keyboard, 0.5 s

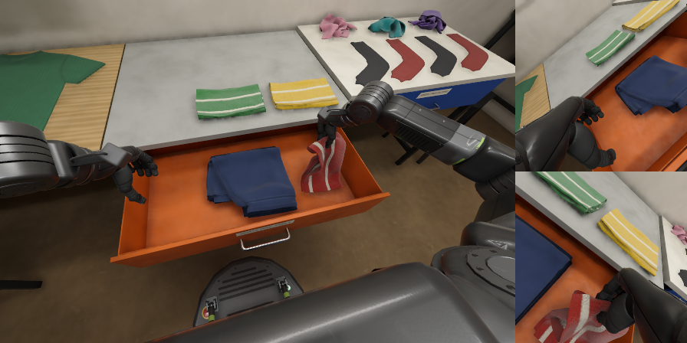R 235 488 422, 3 98 -19, -24 19 95, 4, tips 3 29 123, 21 46 124, 3 50 127, -12 49 122, -28 88 110. L -242 388 199, 13 98 -14, 5 -15 -99, 61, tips 15 -9 124, 21 -85 125, 4 -85 125, -12 -85 121, -28 -87 109. Base. Head -14 52. Camera 652, 3 85 52, 100 -3 0

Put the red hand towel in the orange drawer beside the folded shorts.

R> a3 f5 w12 i2 x4 L> x1
